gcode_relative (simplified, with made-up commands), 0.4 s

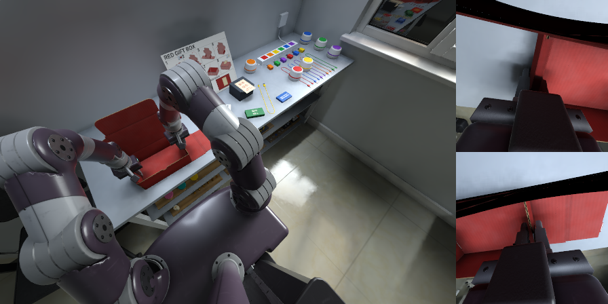R 468 -131 57, 10 0 -100, -3 -100 0, 17. L 472 111 27, 8 2 -100, -4 -100 -2, 14. Base. Camera -9 -42 711, 39 -32 -86, -63 -78 0

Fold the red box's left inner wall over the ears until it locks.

T1 G91 G1 X0.0 Y0.0 Z0.0 A0.0 B0.0 C0.0 S40.5
T2 G91 G1 X0.3 Y-2.0 Z-0.2 A-2.5 B0.2 C0.3 S0.0
